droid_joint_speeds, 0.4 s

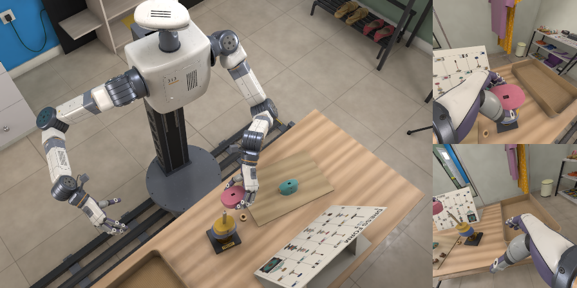R joints -45 48 47 112 106 -52 9, 381 -433 286, 20 74 -64, 97 -26 0, 96, tips 15 -12 123, 21 106 124, 4 106 125, -13 107 122, -28 104 102. L joints 40 13 -38 105 34 -72 62, 570 -63 336, -4 -66 -75, -100 5 0, 63, tips 15 -8 124, 21 -86 125, 4 -85 126, -12 -83 122, -28 -82 109. Torso joints 761. Base. Camera 1061 -454 1673, -45 29 -84, 55 84 0

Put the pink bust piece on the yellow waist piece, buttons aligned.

[0.00, 0.00, 0.01, 0.00, 0.00, 0.00, 0.00, 0.00, 0.000, 0.000, 0.000, 0.000, 0.000, 0.000, 0.000, 0.000, 0.000, 0.000, 0.000, 0.000, 0.000, 0.000, 0.000, 0.29, -0.02, -0.36, -0.34, 0.19, 0.29, 0.05, 0.50, 0.000, 0.000, 0.000, 0.000, 0.000, 0.000, 0.000, 0.000, 0.000, 0.000, 0.000, 0.000, 0.000, 0.000, 0.000, -0.002, 0.000, 0.000, 0.000]
